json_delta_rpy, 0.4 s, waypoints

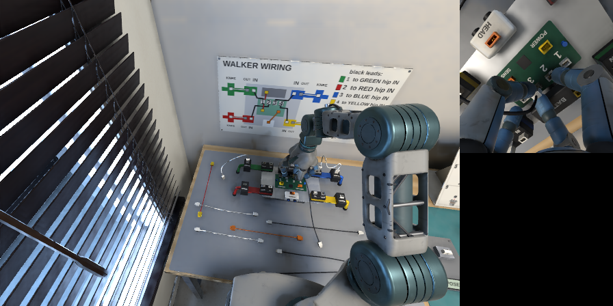R 573 14 98, 0 0 -100, 100 5 0, 2, tips 0 -14 157, 41 0 160, 0 8 155, -41 0 159. Base. Camera 17 178 804, 65 13 -75, 19 -98 0

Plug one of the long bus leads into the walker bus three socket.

{"arm": {"position": {"x": -0.3, "y": -0.1, "z": -9.2}, "rotation": {"roll": -0.3, "pitch": 0.2, "yaw": -0.1}, "grip": 0.00, "thumb": {"thumb_x": 0.0, "thumb_y": 21.2, "thumb_z": -12.4}, "index": {"index_x": 0.2, "index_y": 0.0, "index_z": 0.0}, "middle": {"middle_x": 0.0, "middle_y": -29.0, "middle_z": -22.2}, "ring": {"ring_x": -0.1, "ring_y": 0.0, "ring_z": -0.1}}}
